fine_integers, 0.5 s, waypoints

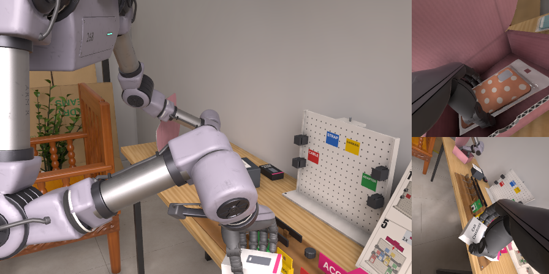R 374 -214 182, 12 1 -99, 26 96 4, 46, tips 16 14 125, 23 75 125, 5 75 125, -13 75 122, -33 70 109. L 186 635 18, 0 8 -100, 97 -22 -2, 78, tips 15 2 124, 24 -90 125, 5 -91 125, -15 -90 122, -36 -84 109. Base. Camera 333 -766 588, -5 95 -31, 100 5 0
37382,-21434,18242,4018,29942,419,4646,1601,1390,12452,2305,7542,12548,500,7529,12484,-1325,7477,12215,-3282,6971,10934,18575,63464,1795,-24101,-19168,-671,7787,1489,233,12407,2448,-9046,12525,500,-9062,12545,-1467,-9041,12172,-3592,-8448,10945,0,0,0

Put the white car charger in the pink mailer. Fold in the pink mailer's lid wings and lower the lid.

41140,-28487,25480,7751,27040,1358,3151,1745,3196,12195,2305,6542,12398,500,7036,12316,-1425,7233,12130,-3287,6893,10935,18573,63537,6288,-24099,-19163,-675,9299,1471,714,12431,2552,-9944,12527,500,-10006,12545,-1579,-10075,12176,-3891,-9716,10586,-10,14,0
